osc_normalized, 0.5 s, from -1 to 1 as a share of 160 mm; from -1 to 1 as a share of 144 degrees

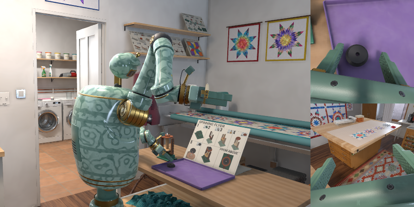R 237 -613 1327, 82 -56 -12, -52 -82 25, 110. L 450 168 884, 72 -14 -68, -19 -98 0, 69. Base. Camera -362 -1344 1411, 42 90 -11, 91 -42 2

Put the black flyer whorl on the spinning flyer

[0.000, 0.000, 0.000, 0.000, 0.000, 0.000, -1.00, 0.072, 0.016, -0.218, 0.000, 0.000, 0.000, -0.25, 0.000, 0.000, 0.000]
